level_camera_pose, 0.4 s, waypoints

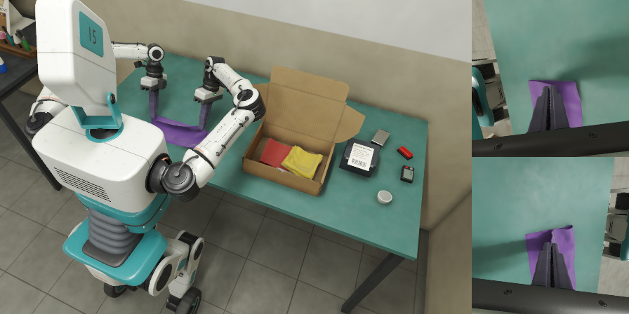R -132 958 943, -24 92 -31, -54 -39 -75, 2. L -344 965 1016, -14 91 -40, 30 42 85, 3. Base. Camera 1018, 0 77 63, 100 -1 0
R467739486476592469446461425002 L414741504486591460530542585003 B500500500

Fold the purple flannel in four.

R468745488476590464442457430000 L415746506485588456529547583003
